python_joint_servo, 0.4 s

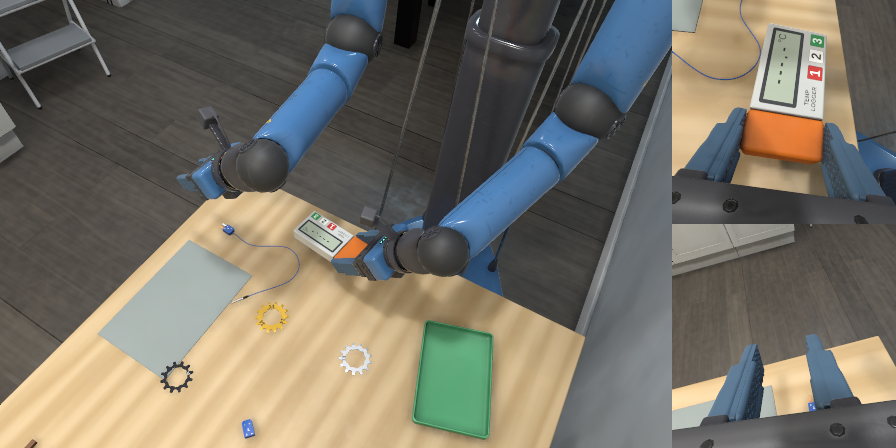R joints -7 9 85 -53 -102 -85, 472 -345 173, -8 -80 -60, -100 10 0, 40. L joints -19 3 74 49 -72 88, 400 -63 57, -8 -73 -68, -99 12 -1, 66. Torso joints 832. Base. Camera 858 180 820, -52 -32 -79, -53 85 1
right.servo_j([-0.119, 0.157, 1.475, -0.928, -1.779, -1.489])
right.gripper.move(0.040)
left.servo_j([-0.331, 0.054, 1.294, 0.847, -1.263, 1.543])
left.gripper.move(0.066)
torso.move(0.832)
base.move(0.000, 0.000, 0.000)

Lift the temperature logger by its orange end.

right.servo_j([-0.139, 0.157, 1.466, -0.925, -1.790, -1.469])
left.servo_j([-0.138, 0.176, 1.245, 0.836, -1.410, 1.516])
left.gripper.move(0.056)
